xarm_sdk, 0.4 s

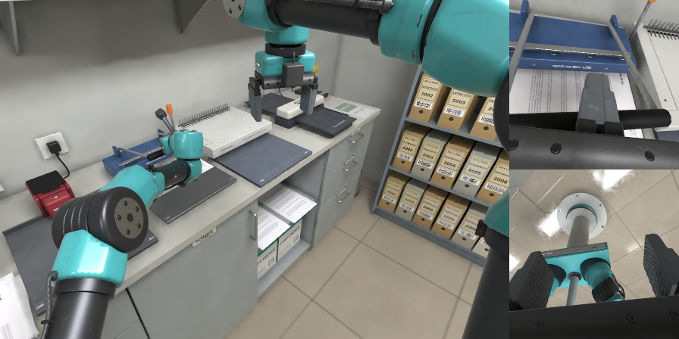R 523 -231 432, 0 0 -100, 0 -100 0, 94. L 955 0 178, 89 30 -34, 34 -94 7, 0. Camera 53 -27 639, 79 -25 -57, -30 -95 0
right.set_servo_cartesian([523.4, -230.9, 431.6, -180.0, -0.1, 0.0])
right.set_gripper_position(850)
left.set_servo_cartesian([955.1, -0.2, 178.1, 168.7, -69.6, 30.7])
left.set_gripper_position(0)

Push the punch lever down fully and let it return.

right.set_servo_cartesian([524.2, -230.8, 431.3, -180.0, 0.0, 0.0])
left.set_servo_cartesian([953.4, -2.0, 132.4, 170.7, -65.7, 28.8])
